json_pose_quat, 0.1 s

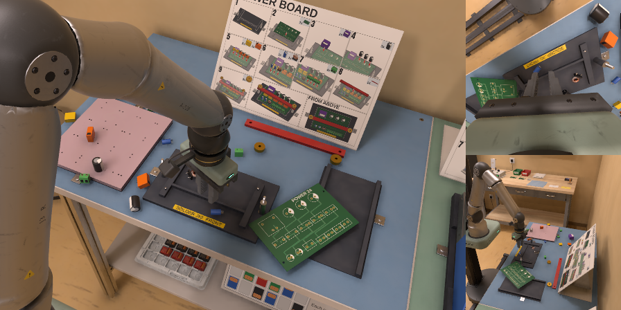R 434 -92 65, 0 0 -100, 36 93 0, 21. Base. Camera -12 -298 760, 61 22 -76, 40 -92 6
{"arm": {"position": [0.434, -0.092, 0.065], "rotation": [0.002, -0.182, -0.983, 0.001], "gripper": 0.021}, "base": [0.000, 0.000, 0.000]}

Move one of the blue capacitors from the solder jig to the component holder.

{"arm": {"position": [0.434, -0.096, 0.069], "rotation": [0.003, -0.296, -0.955, 0.007]}}
